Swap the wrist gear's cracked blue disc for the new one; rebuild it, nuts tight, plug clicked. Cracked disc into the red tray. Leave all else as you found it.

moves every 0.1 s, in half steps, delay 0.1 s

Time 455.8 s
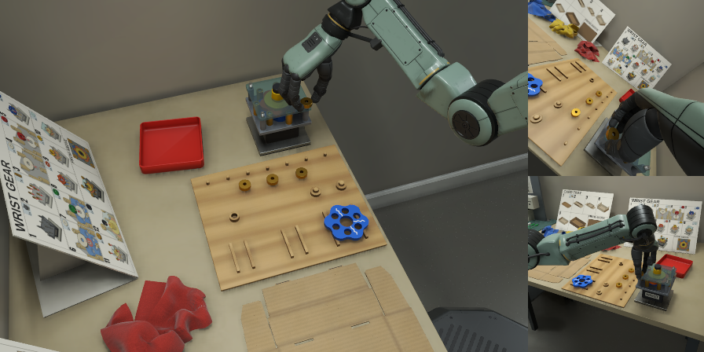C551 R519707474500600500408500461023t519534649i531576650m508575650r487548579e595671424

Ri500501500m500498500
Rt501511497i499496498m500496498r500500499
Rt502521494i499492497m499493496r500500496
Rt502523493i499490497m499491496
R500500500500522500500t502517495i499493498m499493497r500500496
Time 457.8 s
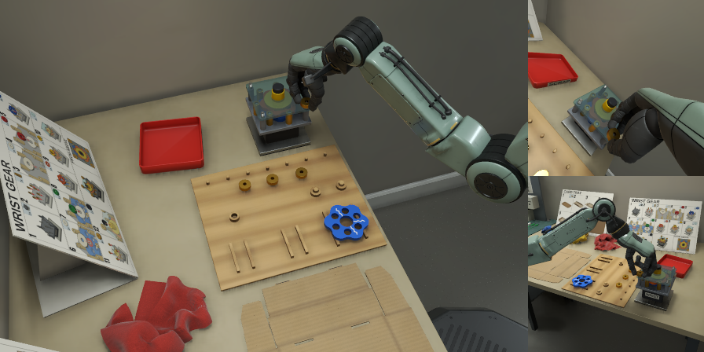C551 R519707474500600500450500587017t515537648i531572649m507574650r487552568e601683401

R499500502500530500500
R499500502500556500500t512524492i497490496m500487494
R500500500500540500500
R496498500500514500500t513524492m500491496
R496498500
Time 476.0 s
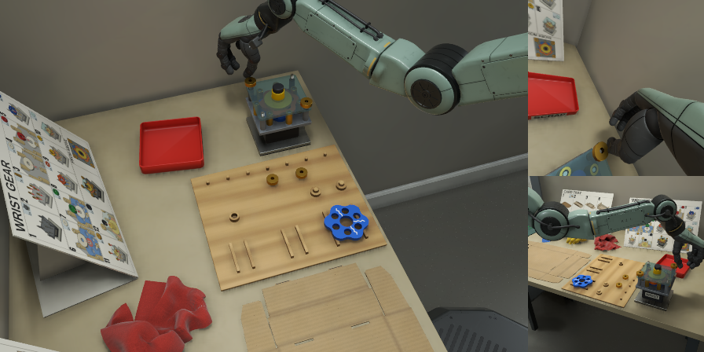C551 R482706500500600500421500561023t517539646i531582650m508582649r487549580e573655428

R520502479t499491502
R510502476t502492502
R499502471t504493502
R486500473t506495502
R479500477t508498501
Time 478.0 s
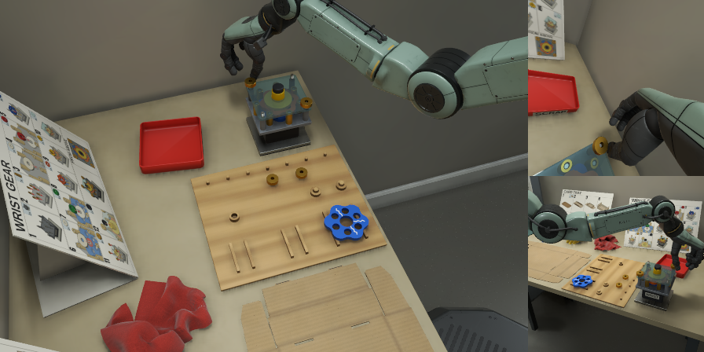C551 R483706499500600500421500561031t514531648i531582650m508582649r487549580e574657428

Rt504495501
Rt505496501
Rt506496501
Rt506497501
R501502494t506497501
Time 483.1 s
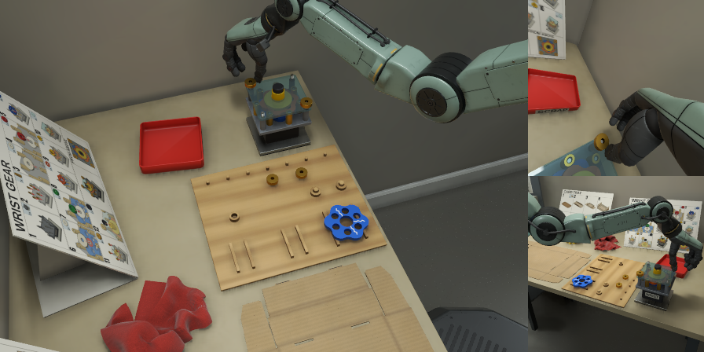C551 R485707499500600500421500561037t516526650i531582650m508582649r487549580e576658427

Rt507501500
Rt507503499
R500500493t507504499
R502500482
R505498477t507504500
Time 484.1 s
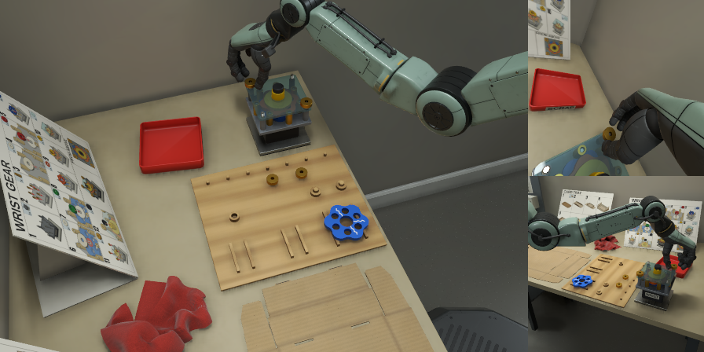C551 R487707493500600500421500561032t525531649i531582650m508582649r487549580e579663423

R499500497500498500500t496499500
Rt495498501
Rt496498500
hold
hold
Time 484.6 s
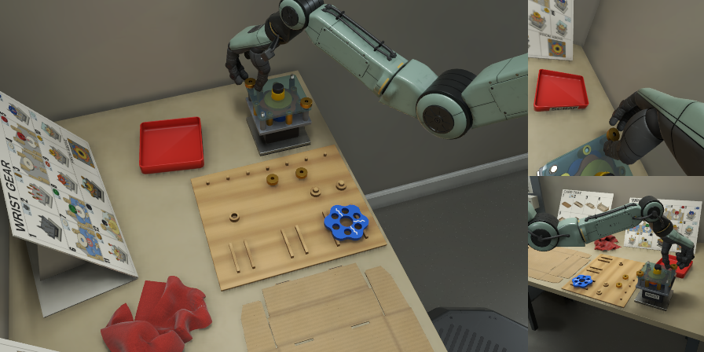C551 R487707492500600500420500560032t520531649i531582650m508582649r487549580e579664422

Rt500503500i500497500m500498500
Rt500505500i500494500m500496500
Rm500496500
Rt500499500i500494500m500496500
Ri500494500m500496500
Ri500497500m500496501
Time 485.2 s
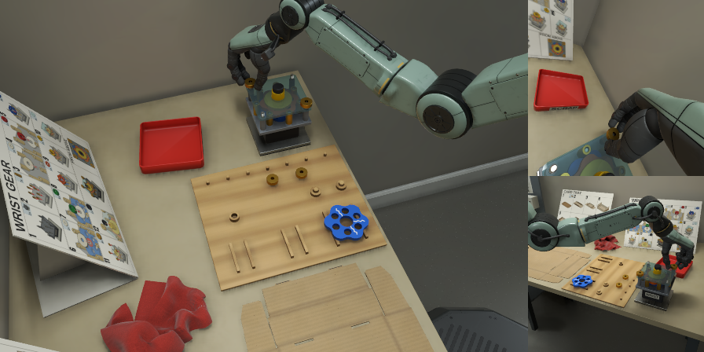C551 R487707492500600500420500560024t520533649i531576650m508578649r487549580e579664422

R500500500500510500500i499500499m500496500
R500500500500534500500m500495500
R500500500500554500500t500503499i499497499m500498499
R501500498500560500500t501512497i499492498m500495497r500500498
R501500498501562498500t502521494i499488497m499491495r500500496
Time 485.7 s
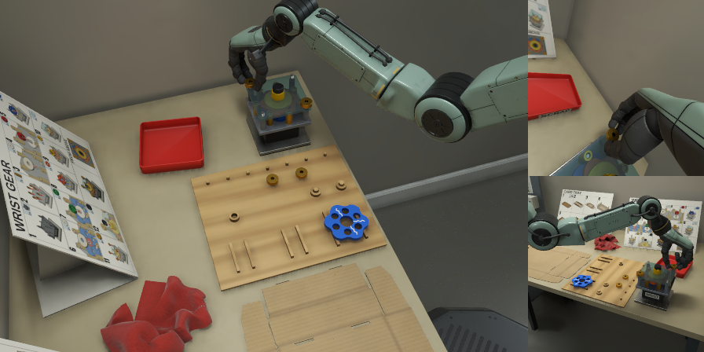C551 R487707492499600500436500577022t520532649i531574650m508573650r487549580e577664419

R498500499501564498500t502524493i498487496m499488495
R500498500501566498500t503523493r500500496
R500498500501566498500t504523493r500500497
R500498500501564498500t505523493i498488496r500500497
R501498498501558498500t505521494i498490497m500491496r500501497
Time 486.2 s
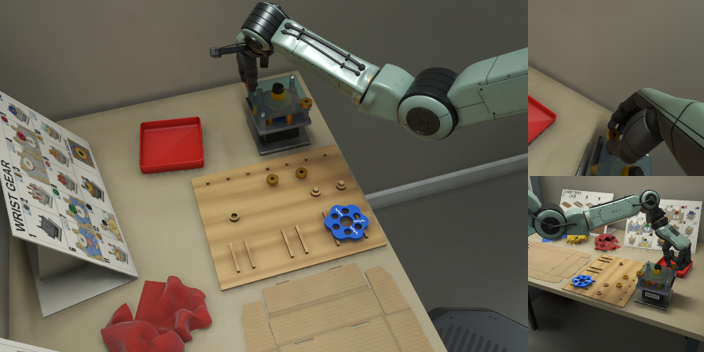C551 R487707492499600500492500600017t517535648i531571650m508572649r487549574e567657417

R500500500500552500500t506524493i498489496m500489495r500501497
R498500499498542499500t507524493r500501497
R501498498499530497500r500501497
R500500500500526500500t509523493i497489496
R500498500500524500500
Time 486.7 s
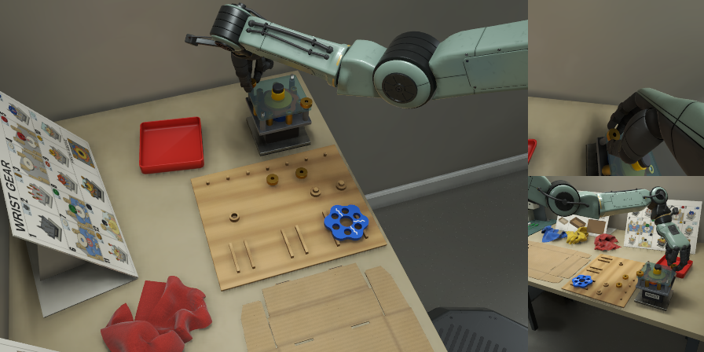C551 R487707492500600500535500594017t516535648i532570649m509573650r487550569e555641420

R501498498500516500500t510524493r500501499
hold
hold
hold
Rt511524493i497488496
Rt506513497i498493498m499493497
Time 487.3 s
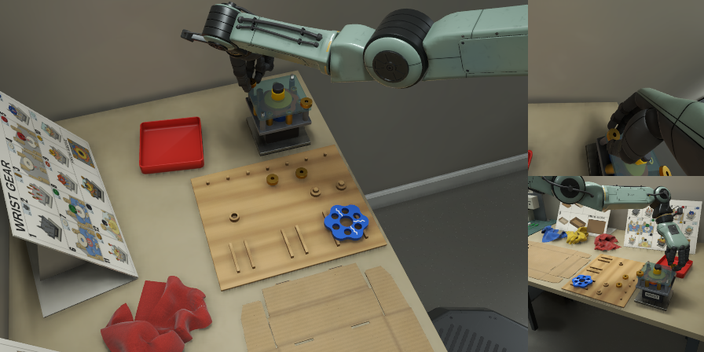C551 R487707492500600500546500589017t516536648i531570650m509573650r487551568e551633422

Rt500501500i500499500m500499500
R500500500500500500500t500499500i500500499m500501500
R501500498498498499500i500501500
R501500498498494499500t501500500m500501500
R500500500500484500500t501499500i500501500
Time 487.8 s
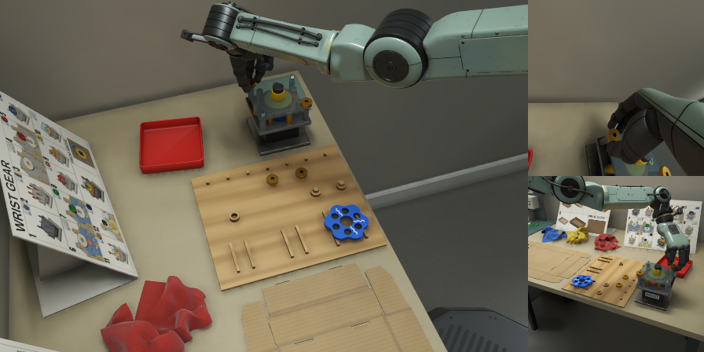C551 R487707492500600500545500589021t515534648i531572650m509575650r487551568e551633422

R500500500500474500500t500495499i500504499m500504499
R501500498500470500500t502495500i499509499m500506499r500498505
R500500500502460501500t503497501i499508500m500506500r500497508
R502502501502452501500t503501501i500504501m500503501r500497508
R502500501500444500500m500500501r500499506
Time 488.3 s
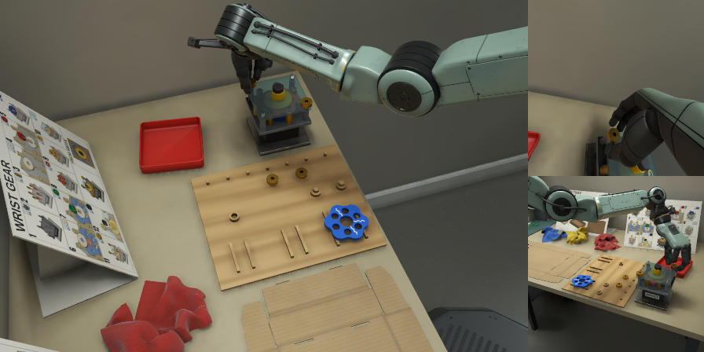C551 R487707492500600500520500598032t517529648i531580649m509581649r487549572e559648418

R500500500499436502500t501502500i500499500m500499500r500500504
R500500500499434502500
R502500501500434500500r500500502
R502500501500436500500
R500502500499438502500
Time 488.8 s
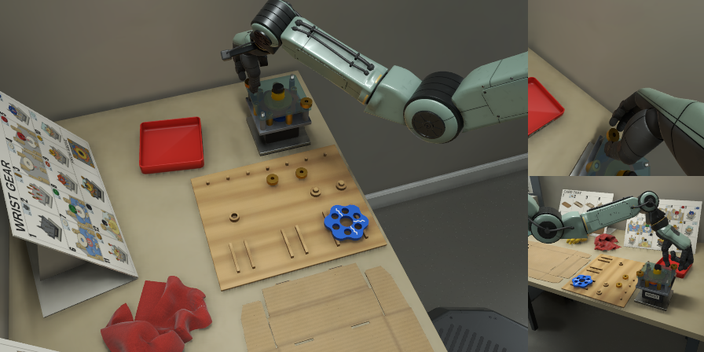C551 R487707492501600500462500592030t519531649i531580650m509581650r487548579e572662417

R500500500498438503500
R500500500499438502500
R499500502499458502500
R499500502499484502500
hold
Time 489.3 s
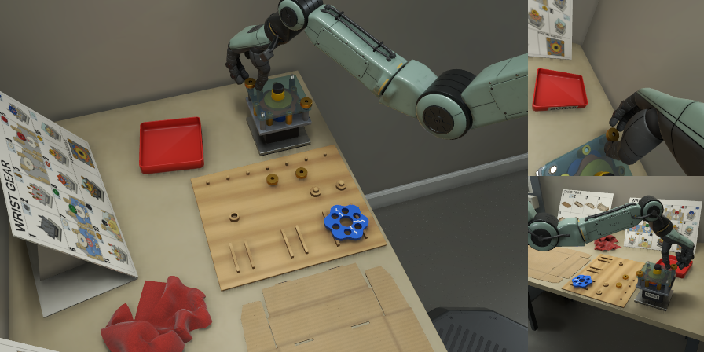C551 R487707492500600501420500560030t519531649i531580650m509581650r487548580e578663422

hold
Rt500501500m500499500
Rt500504500i500497500m500496500
Rt500505500i500496500m500495500
Rt500505500i500496500m500495500
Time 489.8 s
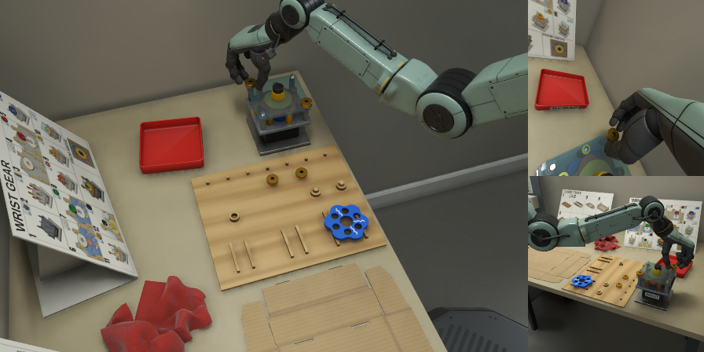C551 R487707492500600500419500559028t519532649i531580650m509579650r487548580e579663422

Rt501500500i500496500m500495500
Rt500499500i500496500m500495500
Ri500496500m500495500
Rt500504499i500499500m500499499
Rt501515497i499496499m499496498r500500498
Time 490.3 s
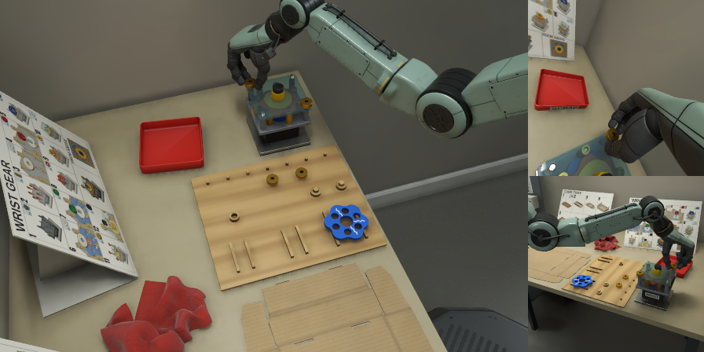C551 R487707492500600500419500559022t519532649i531574650m509573650r487548580e579663422

Rt502524493i499492497m499492496r500500496
Rt503527491i498489496m499488495
R500500500500512500500r500500496
R499500502500532500500t503525492i498488496m499487495r500500497
R497500501500544500500r500500497
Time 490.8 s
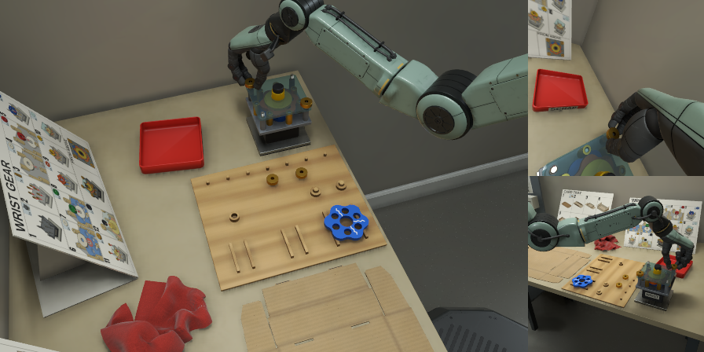C551 R487707492500600500423500564017t518536648i531573650m508573650r487548575e579664422

R499498502500546500500t506526491m499487494r500501497
R501500503500532500500r500501497
R499500502500514500500
R500498500t511526491r500501497
hold
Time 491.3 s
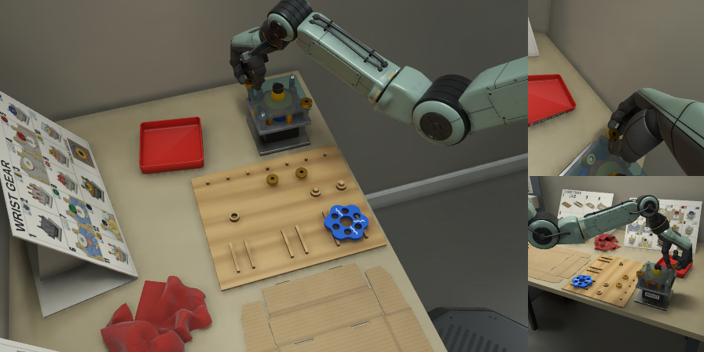C551 R487707492499600500444500583016t514537648i531573649m507572649r487549571e576664419

hold
Rt510525492i497487496r500502498
hold
R497498501500520500500
R496500500500546500500
R496498500501544498500t511526491i497487495m500491496
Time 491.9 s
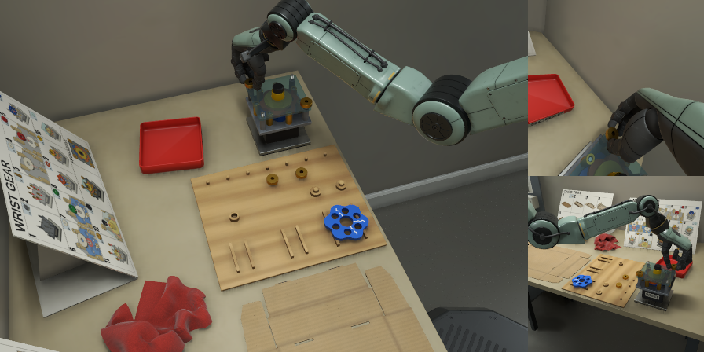C551 R487707492500600500449500586015t516537648i531573650m507570649r487552567e576664418

R494498499501522498500
R496498500
Rt515526491
hold
hold
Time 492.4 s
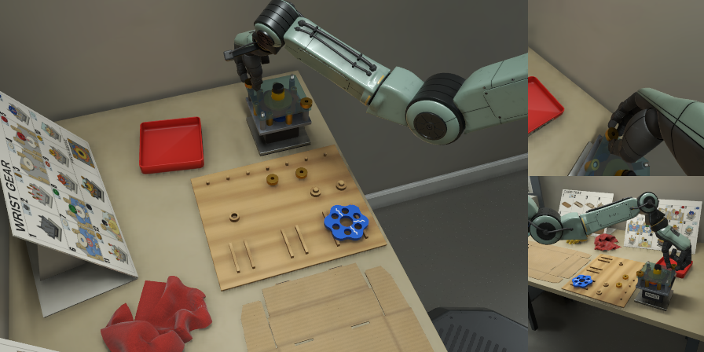C551 R487707492500600500466500594015t514537648i531573650m507570649r487552567e572662417

Rt511519495i498490497m500494498
Rt503505499i499497499m500498499
Rt500499500i500501500m500500499
Rm500501500
Rt501500500i500501500m500501500
Rt501500500i500501500m500501500
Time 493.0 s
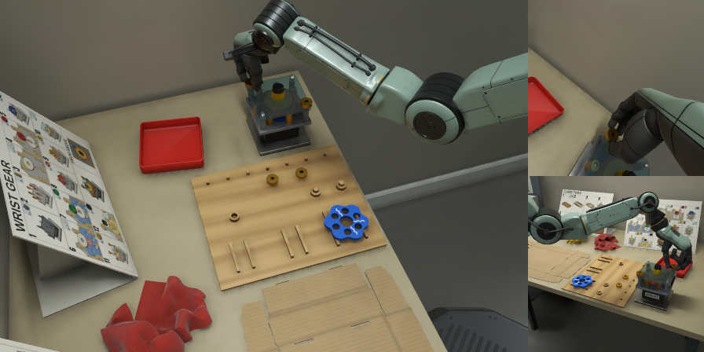C551 R487707492500600500467500594019t512534648i531574650m508571649r487552567e572661417

Rt502498500i500503500m500503500
Rt504494500i500507500m500510500r500498504
Rt506491500i500509500m500515500r500498506
Rt505494500m500511500r500499507
Rt503498500m500504500r500499507
Rt501501500m501499501r500499506
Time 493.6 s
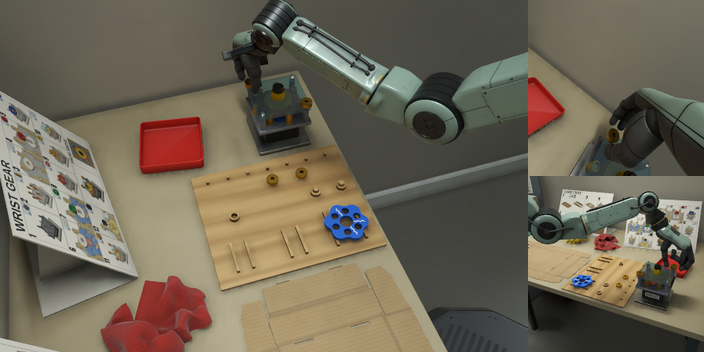C551 R487707492500600500467500594039t518526648i531583650m508585649r487550573e572661417

Rr500499505
hold
hold
R504464493500496500500
R512434481500492500500
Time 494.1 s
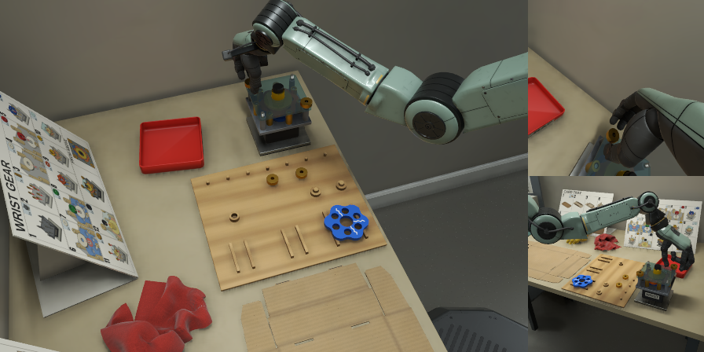C551 R487707492500600500467500594038t519527648i531584650m509585650r487549580e572661417

R526446462500482500500
R540476440498472499500
R547494428498466499500
R550498423498462499500
R553502422498462499500
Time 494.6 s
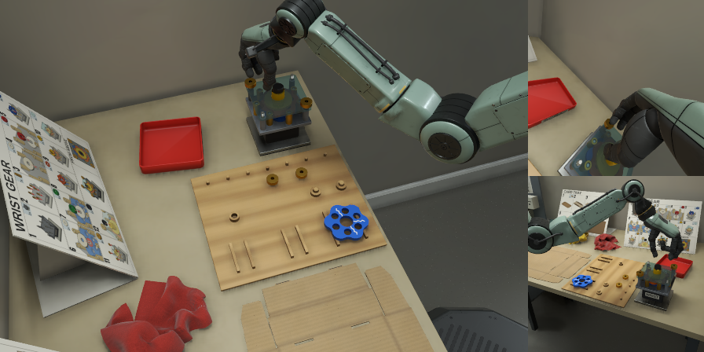C551 R495696480500600501449499586038t519527648i531584650m509585650r487549580e581670411

R553502422498462499500
R554502421497460498500
R554502421497462498500
R551510426498462499500
R545522431498462499500
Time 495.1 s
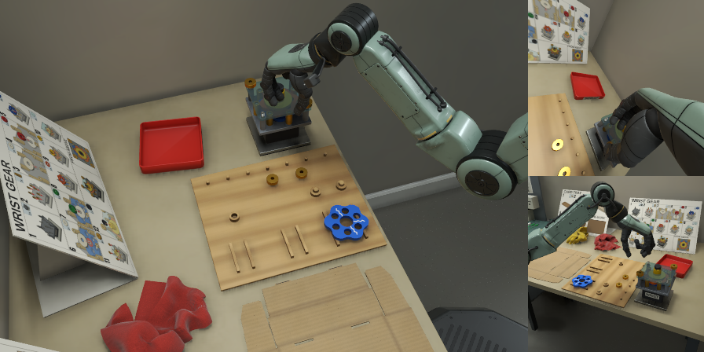C551 R509696458500600501422499562038t519527648i531584650m509585650r487549580e597682400

R533546450497466498500
R519572474497470498500
R508586491498474499500
R501588498498478499500
R500582500499482502500
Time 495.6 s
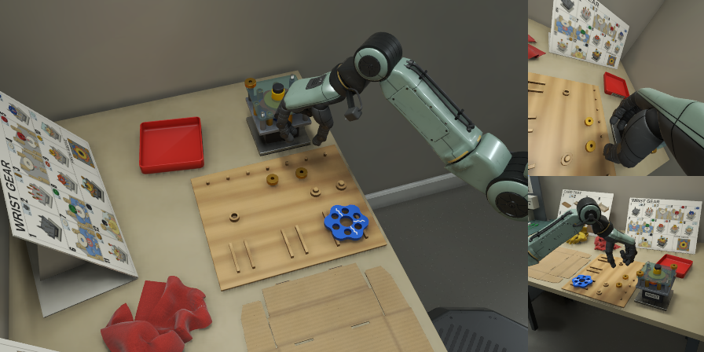C551 R516711447500600500406500535038t519527648i531584650m509585650r487549580e610687393

R501572498499484502500
R503554499500488500500
R502530501500494500500
R500514500
hold
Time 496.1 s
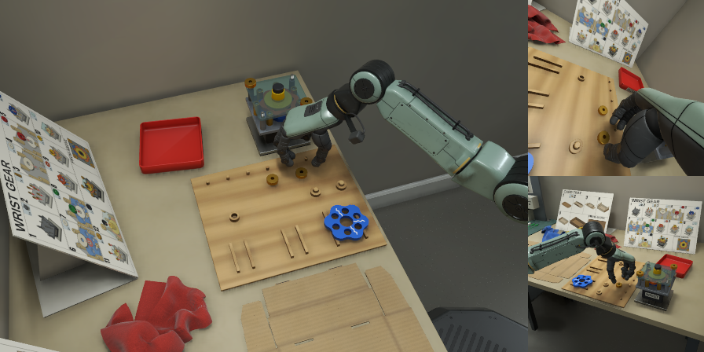C551 R517728447500600500403501523038t519527648i531584650m509585650r487549580e612688392

hold
hold
hold
R499518494
R497536489
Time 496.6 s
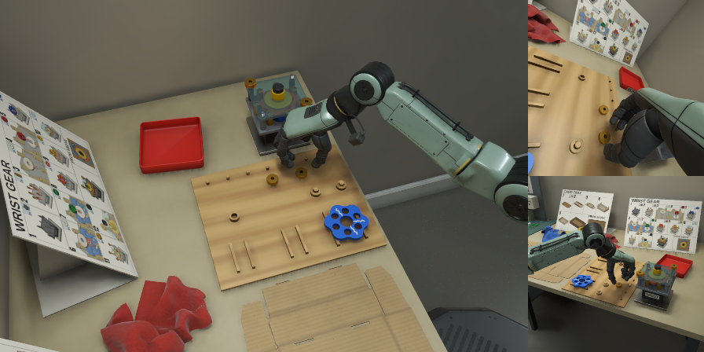C551 R516728447500600500403500523038t519527648i531584650m509585650r487549580e613688392

R498536492
R499524497
R500512500
hold
hold
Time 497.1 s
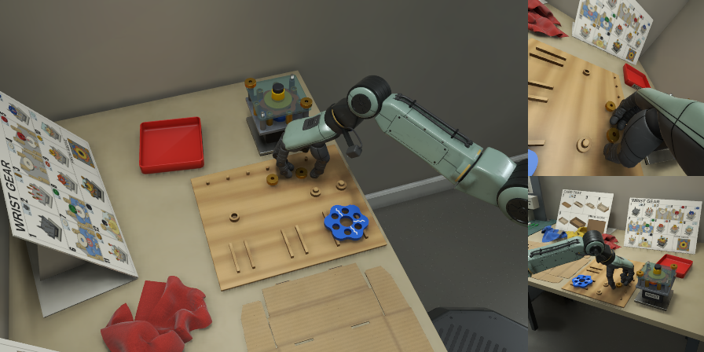C551 R516736445500600500403500523038t519527648i531584650m509585650r487549580e614688391

hold
Rt501503500i499497500m500496500
Rt501504500i499495500m500495500
Rm500495500
Rt500503500i500496500m500494500
Rt500503500i500496500m500495500
Rt500503500i500496500m500494500
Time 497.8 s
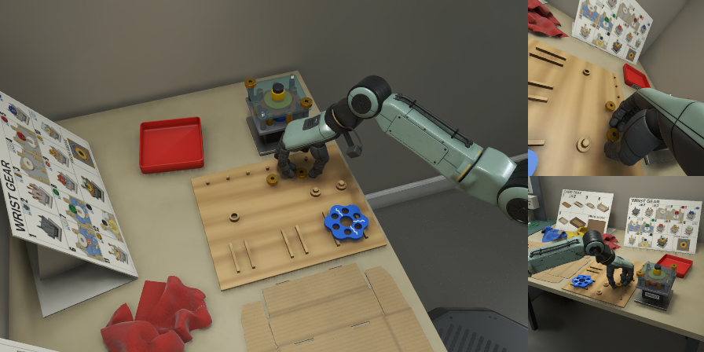C551 R516735445500600500403500523029t520531648i530579650m509578650r487549580e614688391

Rt500503500i500495500m500494500
Rt500503500i500495500m500499499
Rt500499500i500495500
Rt500503500i500499500m499496499
Rt501510497i499496498m499492498r500500497
